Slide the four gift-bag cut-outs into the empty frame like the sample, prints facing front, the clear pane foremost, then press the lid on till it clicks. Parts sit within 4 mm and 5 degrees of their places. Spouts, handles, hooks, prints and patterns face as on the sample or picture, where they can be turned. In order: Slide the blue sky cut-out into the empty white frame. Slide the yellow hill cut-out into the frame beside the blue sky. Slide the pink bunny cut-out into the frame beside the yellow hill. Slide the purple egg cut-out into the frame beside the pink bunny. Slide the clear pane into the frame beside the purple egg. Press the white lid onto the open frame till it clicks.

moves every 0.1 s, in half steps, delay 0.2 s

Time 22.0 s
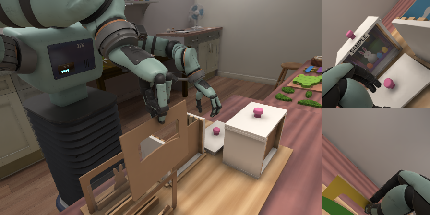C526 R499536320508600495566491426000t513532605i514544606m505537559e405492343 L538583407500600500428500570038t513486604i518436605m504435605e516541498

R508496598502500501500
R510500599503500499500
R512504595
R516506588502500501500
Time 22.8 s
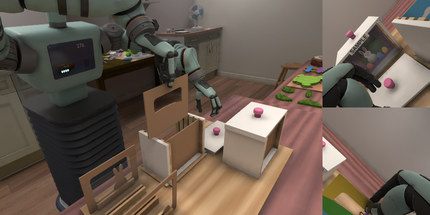C526 R505537360507600497566493425000t513532605i514544606m505537559e414485353 L538583407500600500428500570038t513486604i518436605m504435605e516541498

R510504519
R504502509
R500500504
hold
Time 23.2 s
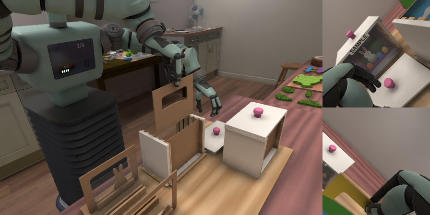C526 R509539366506600497566494425000t513532605i514544606m505537559e420485357 L538583407500600500428500570038t513486604i518436605m504435605e516541498

hold
hold
hold
hold
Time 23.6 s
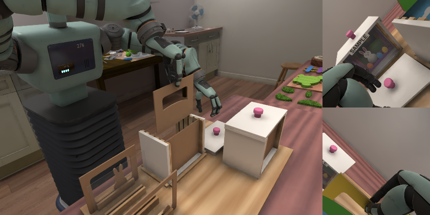C526 R509539366506600497566494425000t513532605i514544606m505537559e421486358 L538583407500600500428500570038t513486604i518436605m504435605e516541498

R496498498
hold
hold
R496496500
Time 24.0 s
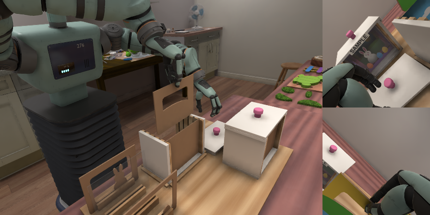C526 R509540366506600497566494425000t513532605i514544606m505537559e421486358 L538583407500600500428500570038t513486604i518436605m504435605e516541498

hold
Rt500504499
hold
R498498499500498500500
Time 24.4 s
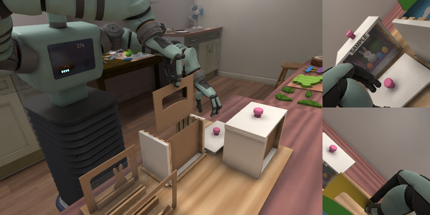C526 R509539366506600497566494425000t513532605i514544606m505537559e420486358 L538583407500600500428500570038t513486604i518436605m504435605e516541498

R501500498
R501500498
R501500498501498498500
R501500498
